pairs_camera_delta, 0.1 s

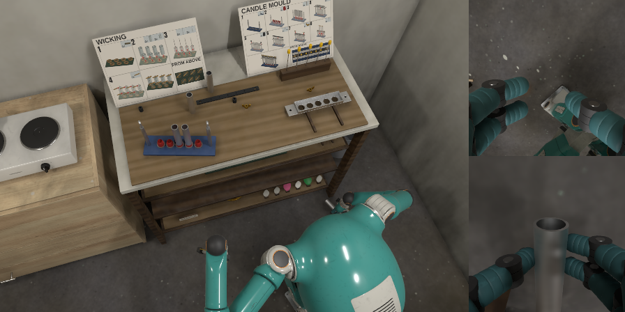R 608 326 2209, -3 41 91, -76 58 -29, 21, tips 0 -17 144, 12 22 145, -12 20 147. L -52 422 1460, 4 52 85, 30 -82 48, 31, tips 0 24 145, 12 -23 147, -12 -24 146. Base. Camera 2193, -2 -47 -88

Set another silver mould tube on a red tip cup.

R: position x=+12 y=-5 z=-47 rotation rx=-0.1 ry=-0.1 rz=+0.1 grip=-15 thumb thumb_x=+0 thumb_y=+13 thumb_z=-5 index index_x=+0 index_y=-7 index_z=-2 middle middle_x=+0 middle_y=-16 middle_z=-5 | L: position x=+0 y=+0 z=+0 grip=-1 thumb thumb_x=+0 thumb_y=+0 thumb_z=+0 middle middle_x=+0 middle_y=-1 middle_z=+0 | base forward=+0 left=+0 turn_left=+0.0
